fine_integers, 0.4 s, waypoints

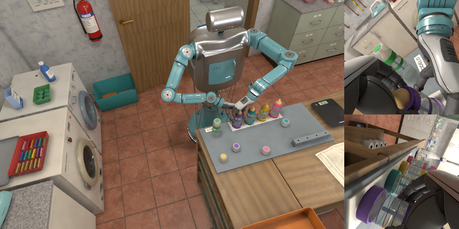R 486 -34 936, 87 14 -47, -17 99 -2, 45, tips 15 16 124, 21 76 126, 5 76 125. L 490 -35 996, 0 0 -100, -18 98 0, 39, tips 16 -19 124, 21 -73 125, 4 -73 125. Base. Camera 1248 -567 2063, -64 9 -76, 25 96 -9
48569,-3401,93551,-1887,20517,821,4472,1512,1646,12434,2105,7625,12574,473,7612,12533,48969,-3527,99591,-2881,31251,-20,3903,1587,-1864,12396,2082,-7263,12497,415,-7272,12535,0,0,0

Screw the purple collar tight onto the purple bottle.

48609,-3428,93539,-1901,20519,827,2993,1541,3840,12032,2105,6252,12313,513,6902,12335,49026,-3350,99292,9045,30166,60,2457,1513,-2766,12297,2083,-6767,12398,415,-6968,12434,10,3,0
